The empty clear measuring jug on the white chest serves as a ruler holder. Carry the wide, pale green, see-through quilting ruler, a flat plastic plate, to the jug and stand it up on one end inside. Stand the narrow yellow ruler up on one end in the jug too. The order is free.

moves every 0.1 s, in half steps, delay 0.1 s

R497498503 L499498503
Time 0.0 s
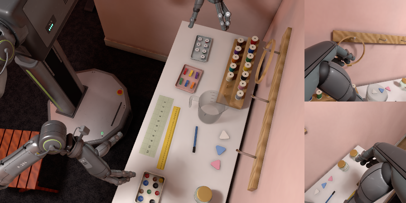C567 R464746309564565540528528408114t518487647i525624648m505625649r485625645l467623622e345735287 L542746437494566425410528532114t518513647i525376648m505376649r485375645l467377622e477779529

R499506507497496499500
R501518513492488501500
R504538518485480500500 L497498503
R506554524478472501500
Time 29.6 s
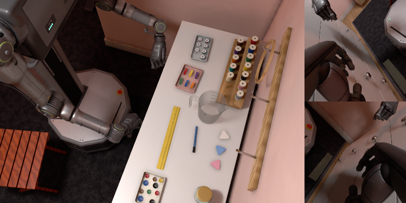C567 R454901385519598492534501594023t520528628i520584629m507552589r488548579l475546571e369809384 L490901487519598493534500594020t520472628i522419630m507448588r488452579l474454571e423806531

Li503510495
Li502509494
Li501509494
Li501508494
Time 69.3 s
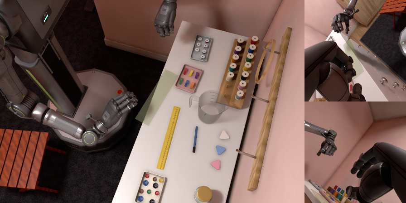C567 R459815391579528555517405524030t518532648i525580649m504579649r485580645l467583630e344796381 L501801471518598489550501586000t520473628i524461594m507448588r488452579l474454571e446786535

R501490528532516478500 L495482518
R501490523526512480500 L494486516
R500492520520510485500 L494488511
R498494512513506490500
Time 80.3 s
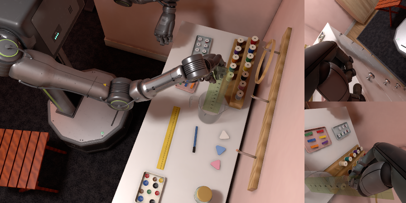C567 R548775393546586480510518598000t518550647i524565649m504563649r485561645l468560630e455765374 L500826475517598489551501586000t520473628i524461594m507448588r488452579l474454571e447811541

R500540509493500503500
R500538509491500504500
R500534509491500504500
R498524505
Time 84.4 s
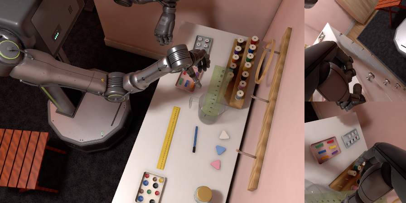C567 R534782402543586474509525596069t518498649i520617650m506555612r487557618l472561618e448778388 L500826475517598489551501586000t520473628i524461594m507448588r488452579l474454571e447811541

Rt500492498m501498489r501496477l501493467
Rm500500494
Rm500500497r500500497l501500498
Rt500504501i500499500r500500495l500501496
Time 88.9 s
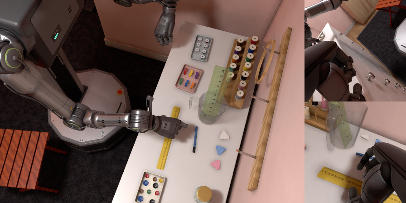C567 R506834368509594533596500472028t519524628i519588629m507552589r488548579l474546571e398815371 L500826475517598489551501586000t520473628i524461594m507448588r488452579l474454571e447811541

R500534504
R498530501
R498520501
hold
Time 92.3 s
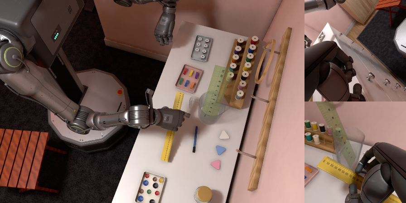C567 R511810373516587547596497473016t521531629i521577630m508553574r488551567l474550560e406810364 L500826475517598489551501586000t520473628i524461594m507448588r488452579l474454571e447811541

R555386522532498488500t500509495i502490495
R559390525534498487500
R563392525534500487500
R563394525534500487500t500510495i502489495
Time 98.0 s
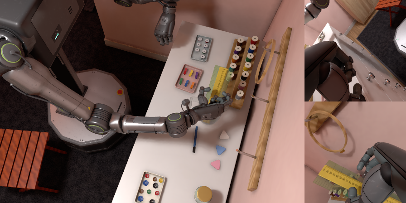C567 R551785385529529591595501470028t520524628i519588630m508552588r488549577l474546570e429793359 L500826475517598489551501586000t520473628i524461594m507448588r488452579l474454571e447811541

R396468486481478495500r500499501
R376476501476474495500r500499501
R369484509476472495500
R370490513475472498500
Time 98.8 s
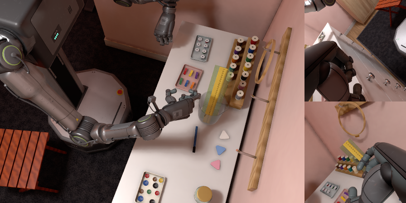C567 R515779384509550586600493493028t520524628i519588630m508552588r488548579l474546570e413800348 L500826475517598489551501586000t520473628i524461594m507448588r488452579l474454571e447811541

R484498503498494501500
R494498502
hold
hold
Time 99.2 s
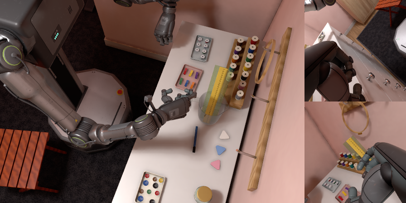C567 R512779385506552585600494497028t520524628i519588630m508552588r488548579l474546570e412801347 L500826475517598489551501586000t520473628i524461594m507448588r488452579l474454571e447811541

hold
hold
R498498501
hold
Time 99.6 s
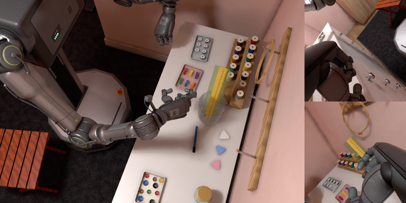C567 R512779385506552585600494497028t520524628i519588630m508552588r488548579l474546570e412801347 L500826475517598489551501586000t520473628i524461594m507448588r488452579l474454571e447811541

hold
hold
hold
hold
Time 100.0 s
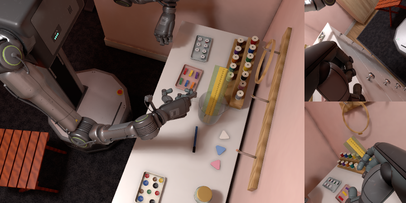C567 R512779385506552585600494497028t520524628i519588630m508552588r488548579l474546570e412801347 L500826475517598489551501586000t520473628i524461594m507448588r488452579l474454571e447811541

done
